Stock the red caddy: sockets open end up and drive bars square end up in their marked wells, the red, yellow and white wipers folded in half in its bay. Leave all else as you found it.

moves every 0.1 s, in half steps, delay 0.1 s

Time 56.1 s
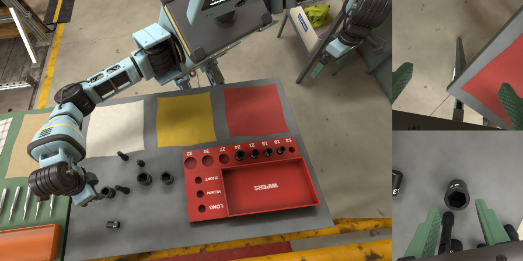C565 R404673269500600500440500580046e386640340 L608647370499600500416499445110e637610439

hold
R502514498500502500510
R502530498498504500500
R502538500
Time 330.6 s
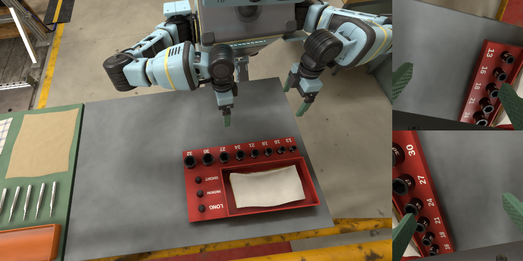C565 R514656337508598485487516598110e434619353 L576657346496598483513483402110e651618378

R493492541504500501500 L500490543
R495494530 L501494531
R497496518 L501498518502500500500
R499498508 L501498508
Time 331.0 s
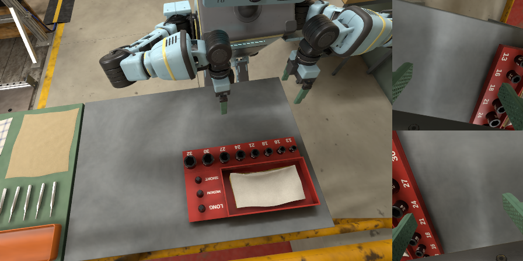C565 R512655346508599486487515598110e433617354 L577655354496599484512484402110e652617380

hold
hold
hold
hold
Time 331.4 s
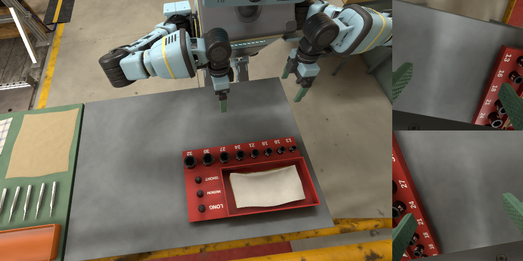C565 R512655346508599486487514598110e433617354 L577655355496599484512485402110e652617380

hold
hold
hold
hold
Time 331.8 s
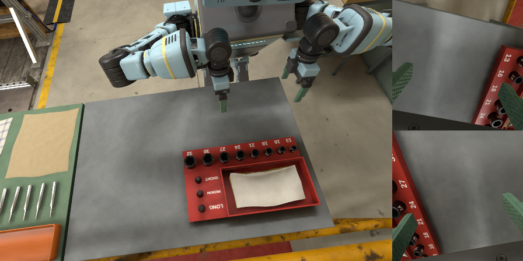C565 R512655346508599486487514598110e433617354 L577655355496599484512485402110e652617380

hold
hold
hold
hold
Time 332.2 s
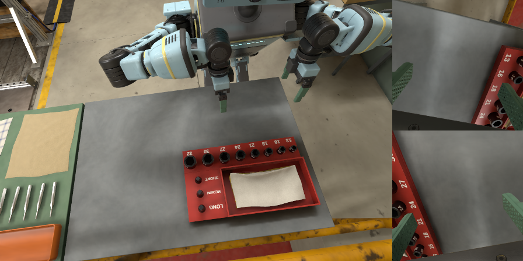C565 R512655346508599486487514598110e433617354 L577655355496599484512485402110e652617380

done
